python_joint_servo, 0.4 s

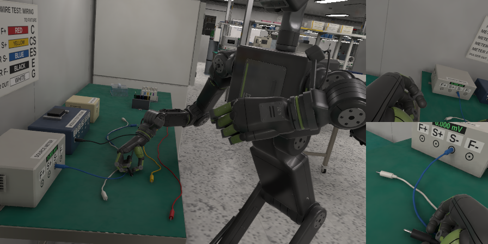R joints -11 34 -6 117 34 -53 40, 410 -221 -1, 9 47 -88, 98 -18 1, 5, tips 17 32 106, 18 62 108, 6 43 74, -10 40 66, -22 39 59. L joints 25 70 -8 119 -71 54 -144, 419 204 335, -11 -81 -58, -98 19 -8, 14, tips 17 -27 107, 18 -67 108, 6 -44 74, -10 -40 66, -21 -39 60. Torso joints 441. Base. Camera 831 623 512, -56 -77 -31, -83 55 13
right.servo_j([-0.194, 0.600, -0.110, 2.044, 0.593, -0.916, 0.694])
right.gripper.move(0.005)
right.move_thumb(0.017, 0.032, 0.106)
right.move_index(0.018, 0.062, 0.108)
right.move_middle(0.006, 0.043, 0.074)
right.move_ring(-0.010, 0.040, 0.066)
right.move_little(-0.022, 0.039, 0.059)
left.servo_j([0.443, 1.227, -0.139, 2.071, -1.231, 0.947, -2.516])
left.gripper.move(0.014)
left.move_thumb(0.017, -0.027, 0.107)
left.move_index(0.018, -0.067, 0.108)
left.move_middle(0.006, -0.044, 0.074)
left.move_ring(-0.010, -0.040, 0.066)
left.move_little(-0.021, -0.039, 0.060)
torso.move(0.441)
base.move(0.000, 0.000, 0.000)

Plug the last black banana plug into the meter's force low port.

right.servo_j([-0.193, 0.597, -0.114, 2.036, 0.593, -0.912, 0.691])
right.gripper.move(0.003)
right.move_thumb(0.018, 0.034, 0.106)
right.move_index(0.018, 0.057, 0.108)
right.move_middle(0.006, 0.043, 0.075)
right.move_little(-0.021, 0.039, 0.059)
left.move_index(0.018, -0.068, 0.108)
